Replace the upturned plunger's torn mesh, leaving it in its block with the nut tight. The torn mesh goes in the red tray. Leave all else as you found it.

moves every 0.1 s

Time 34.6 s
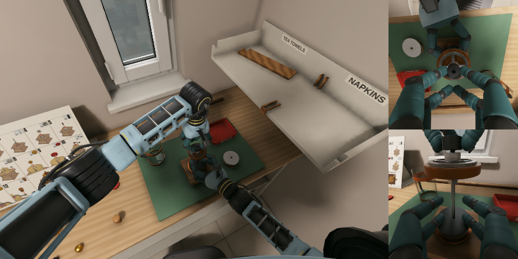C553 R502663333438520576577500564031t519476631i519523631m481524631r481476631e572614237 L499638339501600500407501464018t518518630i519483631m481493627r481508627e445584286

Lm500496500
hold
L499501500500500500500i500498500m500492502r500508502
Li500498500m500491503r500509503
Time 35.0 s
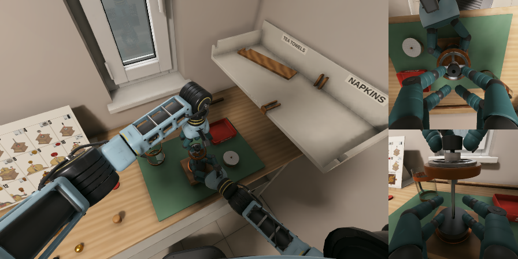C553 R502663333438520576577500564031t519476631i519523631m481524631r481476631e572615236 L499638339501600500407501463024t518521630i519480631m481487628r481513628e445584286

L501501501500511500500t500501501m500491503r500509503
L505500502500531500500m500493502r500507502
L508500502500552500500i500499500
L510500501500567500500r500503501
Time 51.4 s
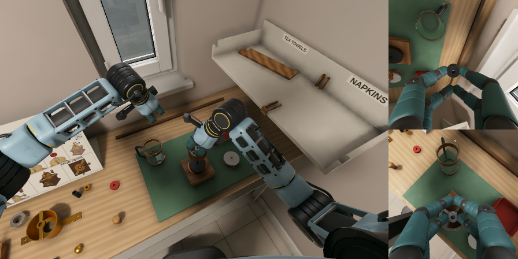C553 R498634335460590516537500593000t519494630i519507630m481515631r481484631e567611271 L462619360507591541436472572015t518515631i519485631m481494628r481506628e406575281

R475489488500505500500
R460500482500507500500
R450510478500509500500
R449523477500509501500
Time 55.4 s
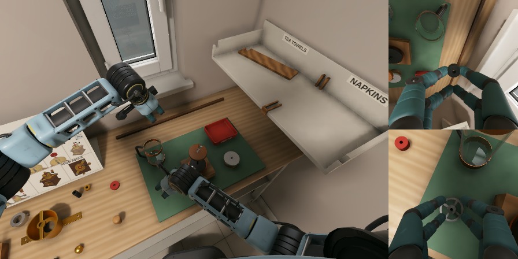C553 R474672314467590529566501575029t519477631i519523631m481524632r481476632e552617253 L462619360508591541436473572015t519516632i519485631m481494628r481506628e407575281

R550465485500505500500t500471500i500529500m500528499r500473500e544501480
R557464484500506500500r500478499e547498476
R558464483500507500500e547495476
R558462485500507499500
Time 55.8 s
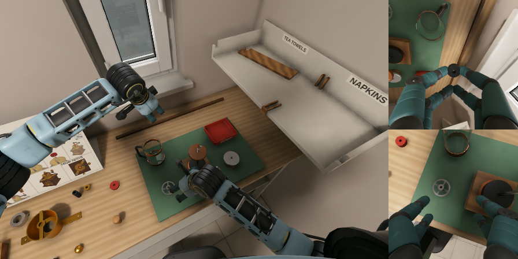C553 R489662310468590531570501571078t519452631i519547632m481547631r481453631e566616245 L462618360507591541436473572015t519516632i519485631m481494628r481506628e406575281

R556460489500508499500
R553456497500510499500m500501500
R543454510500512499500
R525455528500514499500
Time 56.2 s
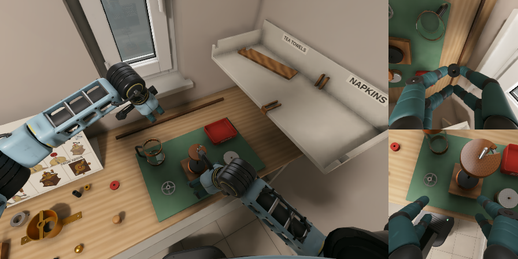C553 R507646310472590534578501562082t519451631i519549631m481549631r481451631e578613240 L462618360507591541436472572015t519516632i519485631m481494628r481506628e406575281

R506459542500516499500
R488465553500516500500e458508547
R479471554500514500500e454504551
R476477549501512500500e457499548
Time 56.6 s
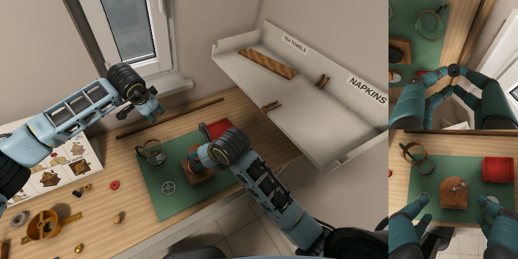C553 R505635326478590538588501548082t519451631i519549631m481549631r481451631e567616252 L462619360507591541436472572015t519516632i519485631m481494628r481506628e406575281

R479481540501510500500
R485486528501507500500
R491490518501504500500
hold
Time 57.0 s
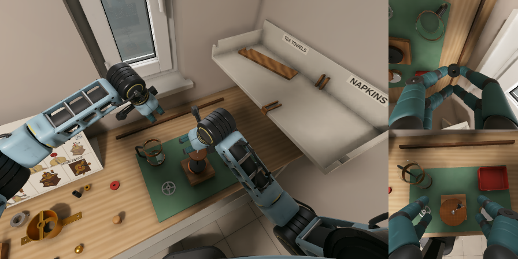C553 R500631336482590540591500541082t519451631i519549631m481549631r481451631e558615263 L462619360507591541436472572015t519516632i519485631m481494628r481506628e406575281

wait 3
R500500499
hold
R500501499
R500504499
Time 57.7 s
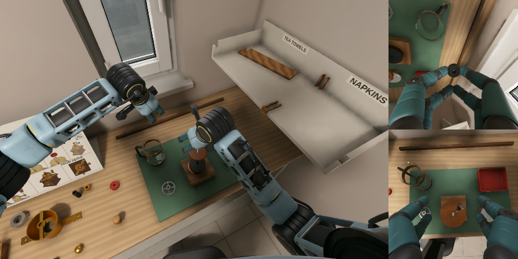C553 R500631337482590540591500541082t519451631i519549631m481549631r481451631e557614264 L462619360507591541436472572015t519516632i519485631m481494628r481506628e406575281

R500509499
R500516499500501500500
R500521498
R500522498
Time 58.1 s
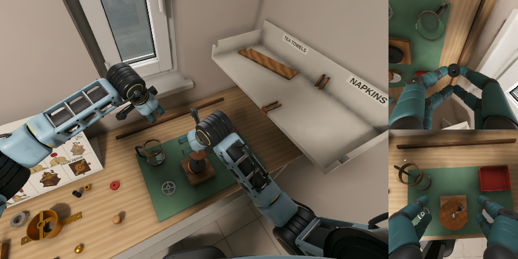C553 R500634337482590540592500540082t519451631i519549631m481549631r481451631e557615262 L462619360507591541436472572015t519516632i519485631m481494628r481506628e406575281

R500520498
R500516499
R501512499
Lt500488495i500517493
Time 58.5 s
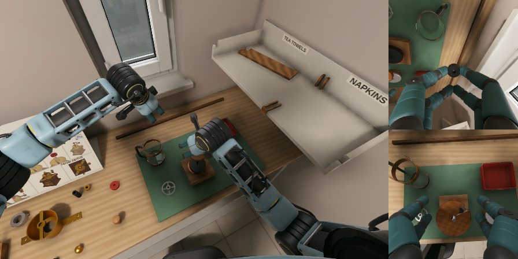C553 R500641337482590540592500540082t519451631i519549631m481549631r481451631e558615260 L462619360507591541436472572015t519516632i519485631m481494628r481506628e406575281

hold
hold
Rt500509500i500491500m500491500r500506500
Rt500510500i500490500m500490500
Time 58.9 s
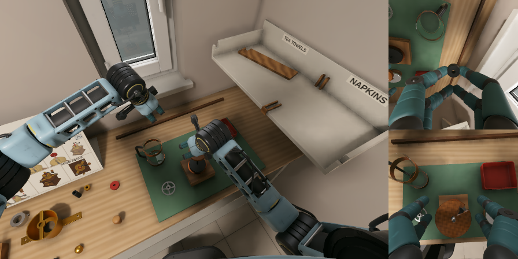C553 R500642337482590540592500540079t519452631i519548631m481548631r481452631e558615260 L462619360507591541436472572015t519516631i519485631m481494628r481506628e406575281

Rt500504500i500496500m500496500
Rt500504500i500496500m500496500r500506501
Ri500497500m500497500
Rt500506499i500491499m500491499r500509500
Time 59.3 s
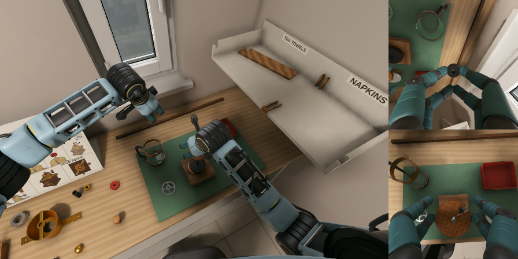C553 R500642337482590540592500540065t519460631i519541631m481542631r481459631e558615260 L462619360507591541436472572015t519516631i519485631m481494628r481506628e406575281

Rt500501500i500499500m500499500r500501500
Ri500500499m500498500r500502500
Ri500502500
hold
Rm500497500r500503499
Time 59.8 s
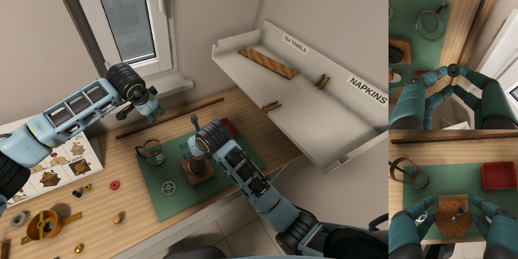C553 R500642337482590540592500540061t519461631i519539631m481541631r481459631e558615260 L462619360507591541436472572015t519516631i519485631m481494628r481506628e406575281

hold
hold
R500495499m500496500r500503500
R500489499
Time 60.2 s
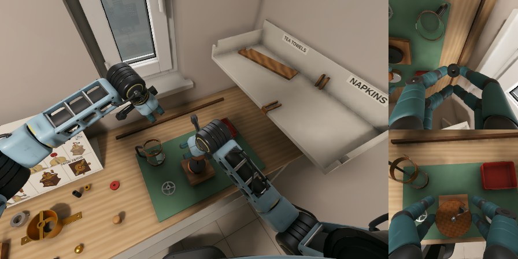C553 R500642336482590540592500540062t519461631i519539631m481541631r481460631e558615260 L462619360507591541436472572015t519516631i519485631m481494628r481506628e406575281

R500480499m500495500r500504500
R500474500e497497512
R503471504501501500500
R506473511502503500500
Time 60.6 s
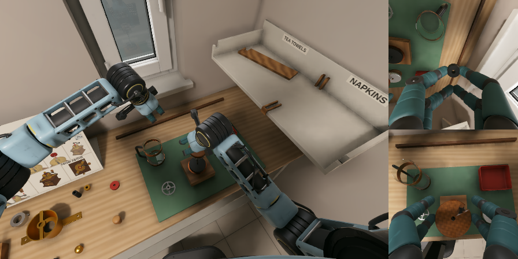C553 R500634337482590541592500540062t519461631i519539631m481540631r481460631e557615262 L462619360507591541436472572015t519516631i519485631m481494628r481506628e406575281

R514485524503505501500m500495499r500505500
R521500536504507502500
R527517543504506501500m500494499
R530528547504505501500r500506500
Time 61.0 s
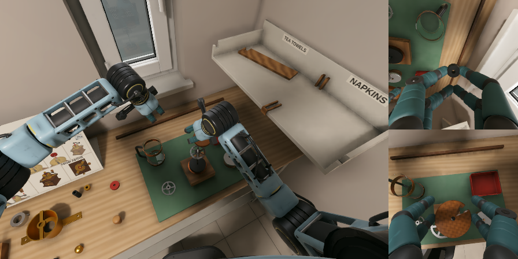C553 R505633347484588545594500534062t519461631i519539631m481540631r481460631e558613266 L462619360507591541436472572015t519516631i519485631m481494628r481506628e406575281

R531536547503504501500m500494500
R531540546503503501500
R531542545
R531542544503502500500r500507500
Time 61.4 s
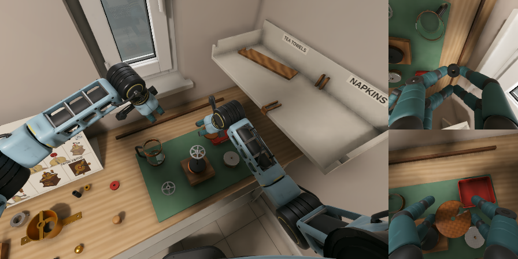C553 R515645363485587547595500531062t519461631i519539631m481540631r481460631e560612270 L462619360507591541436472572015t519516631i519485631m481494628r481506628e406575281

R531542545503502500500
R531541544503503501500
R528538539
R524532533m500493500
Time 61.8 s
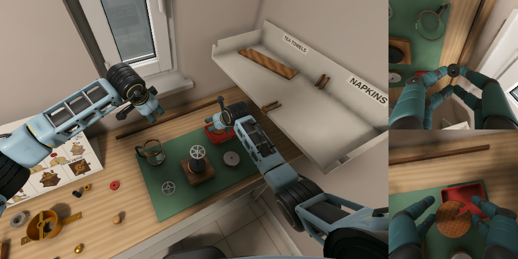C553 R525659377485586549596500528062t519461631i519539631m481540631r481460631e560608278 L462619360507591541436472572015t519516631i519485631m481494628r481506628e406575281

R517524523502501500500r500507501
R512516515
R507508507r500508500
Rr500508500
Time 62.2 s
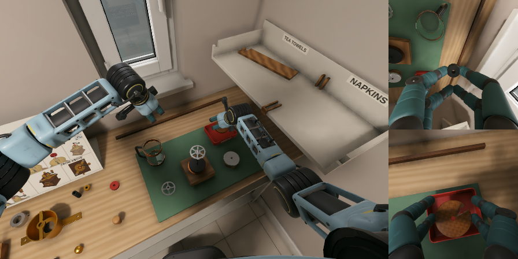C553 R530666384485585550596500528062t519461631i519539631m481540631r481460632e558605283 L462619360507591541436472572015t519516631i519485631m481494628r481506628e406575280

R501500500m500492501 Li501518492
hold
Rm500492500r500508499
hold
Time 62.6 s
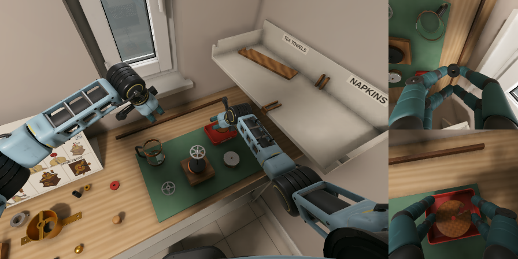C553 R530666385486585551596500527062t519461631i519539631m481540632r481461632e558604284 L462619360507591541436472572015t519516631i519485631m481494628r481506628e406575281

Rm500491499
R500502498
R500506497
R499513497
R499519497r500509499
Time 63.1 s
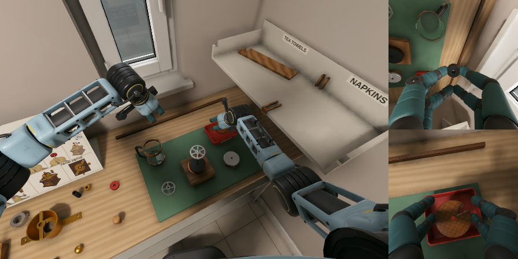C553 R530667384486585551596500527062t519461631i519539631m481540632r481460631e558604284 L462619360507591541436472572015t519516631i519485631m481494628r481506628e406575281

R499522497m500491499
R500523497
R500519498
R500514498r500509499
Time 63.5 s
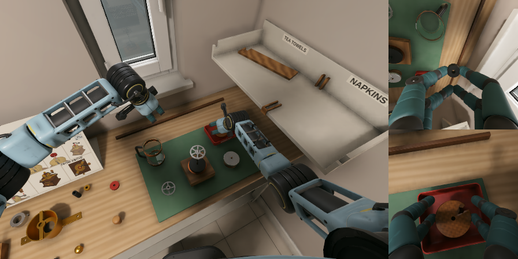C553 R530675384486585551596500528062t519461631i519539631m481540631r481460631e555603285 L462619360507591541436472572015t519516631i519485631m481494628r481506628e406575281

R500508498
Rt500495499i500506500m500496499r500504499
Rt500494500i500507500m500498500r500501500
Rm500499500 Li501518492
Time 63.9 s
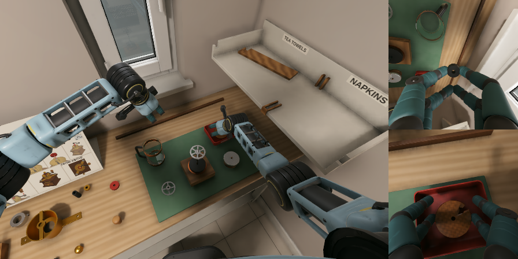C553 R530678384486585551596500527068t519457631i519542631m481540631r481460631e554603286 L462619360507591541436472572015t519516631i519485631m481494628r481506628e406575281

R500499499m500501500r500500501 Li501518492
Rr500499500 Li501518492
Rm500502500r500499500 Li501518492
Rm500502500r500498500 Li501518492
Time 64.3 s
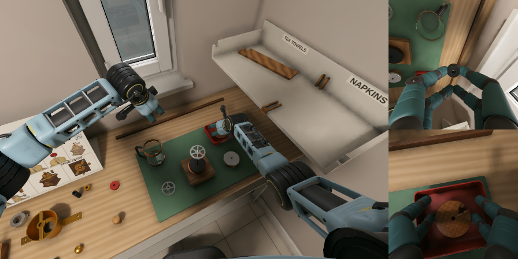C553 R530678384486585551596500527074t519455631i519545631m481541631r481458631e554602286 L462619360507591541436472572015t519516631i519485631m481494628r481506628e406575281

Rm500503500r500497500 Li501518492
Rm500503500r500496500 Li501518492
Rm500503500 Li501518492
Li501518492
Li501518492
Li502518492
Li502518492
Li502518492
R501498498 Li502518492
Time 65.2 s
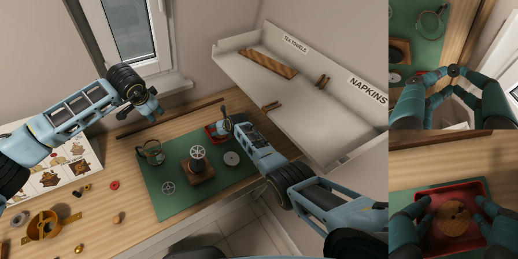C553 R530678384486585551596500527074t519455631i519545631m481545631r481455631e554602286 L462619360507591541436472572015t519516631i519485631m481494628r481506628e406575281

Li502518492
Li502518492
Li502518492
Li502518492
Li502519492
Li502519492
R500497499 Li502518492
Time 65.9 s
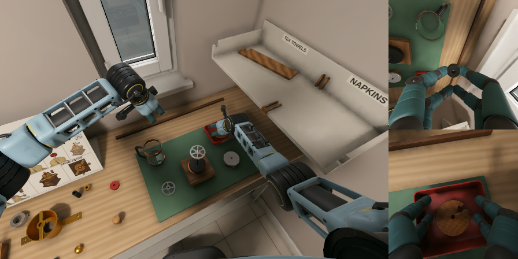C553 R530678384486585551596500527074t519455631i519545631m481545631r481455631e555603286 L462619360507591541436472572015t519516631i519485631m481494628r481506628e406575281

R500492499 Li502518492
R500483498 Li502518492
R500472498e512504495 Li502519492
R499470493 Li502519492
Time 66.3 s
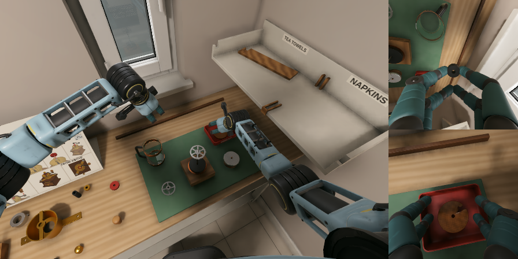C553 R530672384486585551596500527074t519455631i519545631m481545631r481455631e556604284 L462619360507591541436473572015t519516631i519485631m481494628r481506628e406575281

R497478482499501500500 Li502518492
R499488467498503500500t500496500i500504500m500504500r500496500 Li502518492
R505493452496505499500 Li502518492
R513493440495506499500 Li502519492
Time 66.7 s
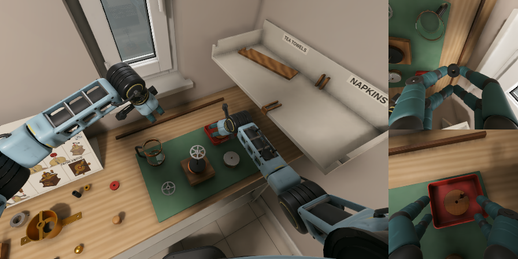C553 R530667373488586549597500524080t519452631i519548631m481548631r481452631e561609276 L462618360507591541436473572015t519516631i519485631m481494628r481506628e406575280

R519491434495506499500 Li502519492
R521490436495506499500 Li502519492
R519491442495505499500e523507456 Li502518492
R516493453496504499500 Li502518492
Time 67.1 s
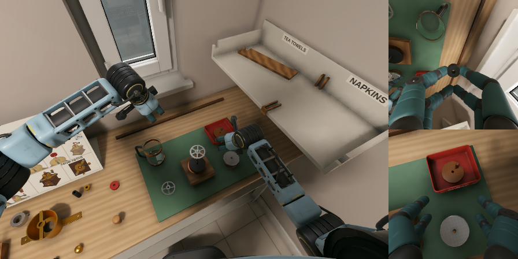C553 R536664353492589546598500518082t519451631i519549631m481549631r481451631e569614259 L462618360507591541436472572015t519516631i519485631m481494628r481506628e406575281

R511496466 Li502519492
R507497479498502500500 Li502519492
R504499489 Li502519492
R502499495 Li502519492
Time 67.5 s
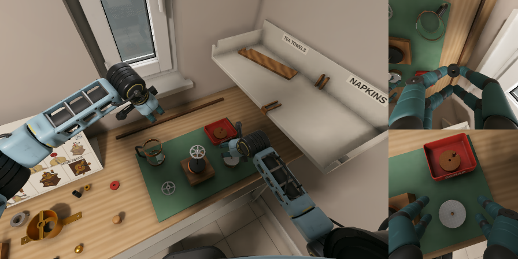C553 R538663346493590544599500516082t519451631i519549631m481549631r481451631e573614252 L462619360507591541436472572015t519516631i519485631m481494628r481506628e406575281

Li502519492
Li502519492
Li502519492
Li502519492
R499502499 Li502519492
R499506500 Li502519492
R498512500 Li502519492
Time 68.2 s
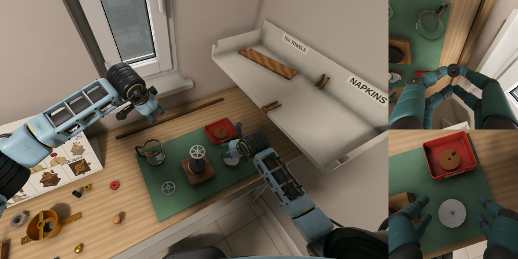C553 R538664346493590544599500516082t519451631i519549631m481549631r481451631e573614252 L462619360507591541436472572015t519516631i519485631m481494628r481506628e406575281

R497517501499500499500 Li502519492
R497519500 Li502519492
R498519500 Li503519492
R499516499 Li503519492
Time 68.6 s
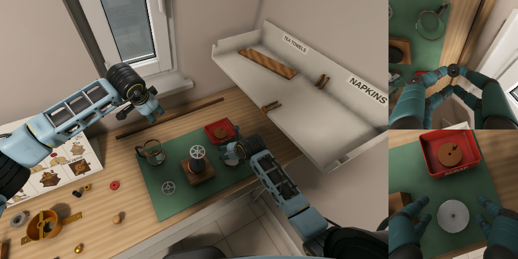C553 R538669347493590543599500516082t519451631i519549631m481549631r481451631e571615252 L462619360507591541436472572015t519516631i519485631m481494628r481506628e406575281

R500512499 Li503519492
R500507499 Li503519492
Li503519492
Li503519492
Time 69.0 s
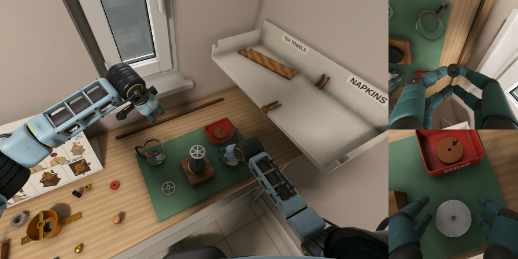C553 R538673347493590543599500516082t519451631i519549631m481549631r481451631e570615252 L462619360507591541436472572015t519516631i519485631m481494628r481506628e406575281

R500500499t500504500i500495500m500495500r500505500 Li503519492
Rt500510500m500490500r500510500 Li503519492
Ri500495500m500495500r500505500 Li503519492
Rt500504500i500495500m500495500r500505500 Li503519492
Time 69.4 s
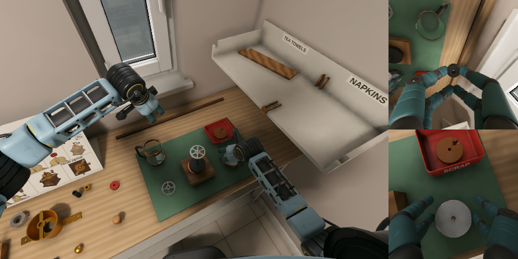C553 R538674347493590543599500516069t519460631i519545631m481542631r481457631e570615252 L462619360507591541436472572015t519516631i519485631m481494628r481506628e406575281

Rt500502500i500495500m500496500r500504500 Li503519492
Ri500498500m500499500r500502500 Li503519492
Rt500505500i500494500m500493500r500507500 Li503519492
Rt500508499i500490500m500490499r500510499 Li503519492
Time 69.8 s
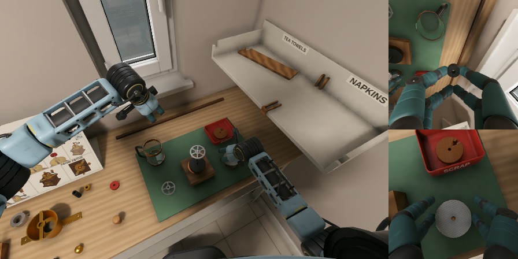C553 R538674347493590543599500516061t519462631i519540631m481540631r481460631e570615252 L462619360507591541436472572015t519516631i519485631m481494628r481506628e406575281

Li503519492
Rt500497500i500501500m500499500r500501500 Li503519492
Li503519492
Li503519492
